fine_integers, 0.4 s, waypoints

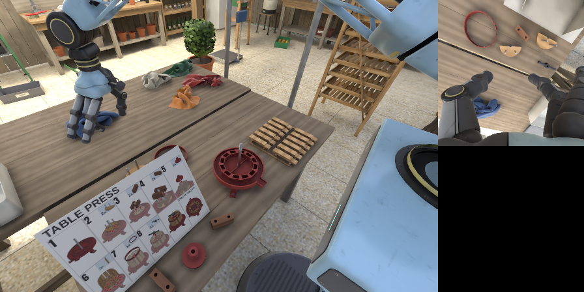R 865 178 323, 0 2 -100, -31 95 2, 74, tips 0 -50 176, 30 124 157, 0 48 178, -30 124 157. Camera 219 372 744, 46 -55 -70, -76 -65 2
86495,17806,32257,4890,-31014,-307,7449,0,-5025,17585,3034,12432,15696,0,4754,17812,-3034,12432,15696

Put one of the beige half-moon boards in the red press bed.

86523,17853,22689,4888,-31020,-306,7430,0,-4914,17570,3034,12459,15672,0,4805,17786,-3034,12459,15672
